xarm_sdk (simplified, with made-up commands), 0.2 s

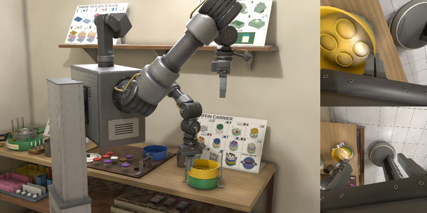R 414 -264 515, 0 0 -100, -64 -77 0, 110. L 482 53 96, 0 0 -100, -99 11 0, 2. Camera -431 -1314 715, 47 86 -19, 88 -48 0
right.set_servo_cartesian([413.6, -263.6, 515.0, -179.8, 0.2, -40.0])
right.set_gripper_position(850)
left.set_servo_cartesian([481.9, 52.8, 95.7, -179.8, 0.1, -96.2])
left.set_gripper_position(14)

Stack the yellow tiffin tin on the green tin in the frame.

right.set_servo_cartesian([413.7, -263.5, 515.1, -179.9, 0.2, -40.0])
left.set_servo_cartesian([482.0, 52.7, 94.6, -179.7, 0.1, -96.2])
left.set_gripper_position(122)
